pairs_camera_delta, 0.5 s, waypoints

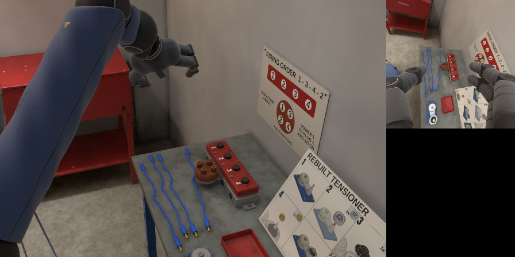R -61 -135 1008, 16 17 97, 93 -35 -10, 87, tips 0 -61 177, 15 48 178, -15 48 178. Base. Camera 1865, 1 -84 -54

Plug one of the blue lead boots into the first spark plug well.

position x=+5 y=+78 z=+54 rotation rx=-0.6 ry=+0.0 rz=+0.1 grip=-41 thumb thumb_x=+0 thumb_y=+21 thumb_z=+0 index index_x=+0 index_y=-23 index_z=+0 middle middle_x=+0 middle_y=-23 middle_z=+0 | base forward=+0 left=+1 turn_left=+0.0
